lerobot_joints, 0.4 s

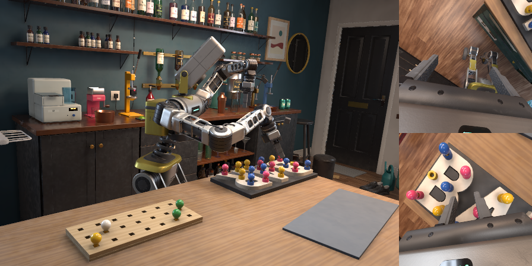R joints 77 23 -68 97 -122 89 47, 534 -38 109, 45 16 -88, 34 -94 0, 36. L joints -15 126 48 114 -46 98 -132, 314 254 284, 0 0 -100, 0 -100 0, 110. Torso joints 369. Base. Camera 619 -1512 473, -30 93 -20, 95 31 6
{"right_j1.pos": 77.2, "right_j2.pos": 23.2, "right_j3.pos": -68.0, "right_j4.pos": 96.6, "right_j5.pos": -121.7, "right_j6.pos": 88.7, "right_j7.pos": 46.8, "right_grip.pos": 33, "left_j1.pos": -15.5, "left_j2.pos": 126.0, "left_j3.pos": 48.3, "left_j4.pos": 114.3, "left_j5.pos": -46.4, "left_j6.pos": 97.8, "left_j7.pos": -132.2, "left_grip.pos": 100, "t1.pos": 369.0, "forward.pos": 0.0, "left.pos": 0.0, "turn_left.pos": 0.0}

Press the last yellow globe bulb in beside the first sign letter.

{"right_j1.pos": 73.7, "right_j2.pos": 39.5, "right_j3.pos": -64.9, "right_j4.pos": 114.1, "right_j5.pos": -122.0, "right_j6.pos": 94.2, "right_j7.pos": 58.4, "right_grip.pos": 33, "left_j1.pos": -15.4, "left_j2.pos": 126.0, "left_j3.pos": 48.3, "left_j4.pos": 114.3, "left_j5.pos": -46.4, "left_j6.pos": 97.8, "left_j7.pos": -132.2, "left_grip.pos": 100, "t1.pos": 369.0, "forward.pos": 0.0, "left.pos": 0.0, "turn_left.pos": 0.0}
